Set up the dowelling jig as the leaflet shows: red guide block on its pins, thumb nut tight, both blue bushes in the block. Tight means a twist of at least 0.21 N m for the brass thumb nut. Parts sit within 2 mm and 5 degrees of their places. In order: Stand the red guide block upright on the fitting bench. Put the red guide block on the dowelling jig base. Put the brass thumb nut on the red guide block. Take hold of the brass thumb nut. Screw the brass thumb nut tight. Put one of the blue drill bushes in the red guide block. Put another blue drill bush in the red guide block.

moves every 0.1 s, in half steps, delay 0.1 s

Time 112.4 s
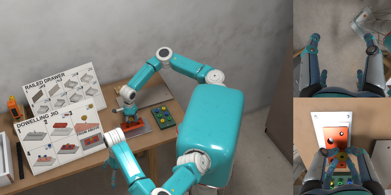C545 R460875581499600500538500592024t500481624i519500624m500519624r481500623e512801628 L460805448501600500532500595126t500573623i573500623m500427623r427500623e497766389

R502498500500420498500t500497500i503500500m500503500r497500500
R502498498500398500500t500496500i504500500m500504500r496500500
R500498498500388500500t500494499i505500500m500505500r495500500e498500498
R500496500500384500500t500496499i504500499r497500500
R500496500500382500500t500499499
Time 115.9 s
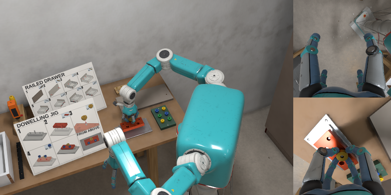C545 R460875581500600500592500540025t500481623i520500623m500519624r481500623e512804629 L460805448501600500532500595126t500573623i573500623m500427623r427500623e497766389

R500498500500590500500t500501499i499500500m500498499r502500499e498496498
R500498500500608500500t500507497i492500497m500490496r508500496
R502498500500616500500t500512495i485500493m500483492r516500492
R502498500500618500500t500515493i480500489m500478488r521500489e500498500
R500498500500618500500
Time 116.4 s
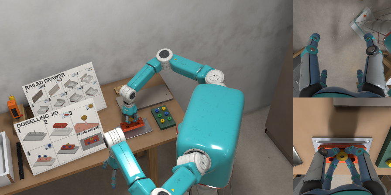C545 R460875581500600500581500441022t500483623i518500623m500518623r482500623e512804629 L460805448501600500532500595126t500573623i573500623m500427623r427500623e497766389

R500498498500618500500i482500490
R502498498500618500500t500512494i485500492m500482491r516500492e500500500
R502498500500618500500t500510495i487500494m500485493r513500493
R500498498500618500500
R500498498500618500500e497494495
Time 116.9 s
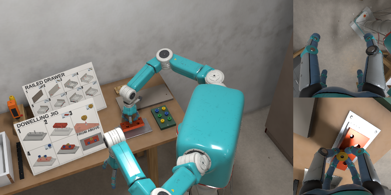C545 R460875581500600500483500401022t500483623i518500623m500518623r483500623e512804629 L460805448501600500532500595126t500573623i573500623m500427623r427500623e497766389

R500498500500618500500
R500498500500618500500
R500498500500618502500t500512495i485500493m500484492r515500493
R500498500500618502500t500513493i483500491m500482490r517500491e500496500
R500498500500620500500t500514493i481500490m500480489r519500490
